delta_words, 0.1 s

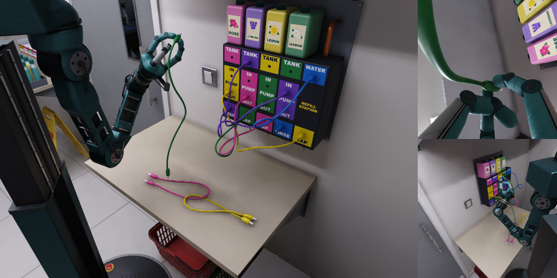R -111 254 930, 70 -71 6, 6 14 99, 23, tips 0 29 106, 15 9 151, -10 6 148. Base. Camera 1713, -1 56 83, 100 2 0

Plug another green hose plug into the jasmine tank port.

R right 0 close 15t500500499i477486484m519488486 B500500500
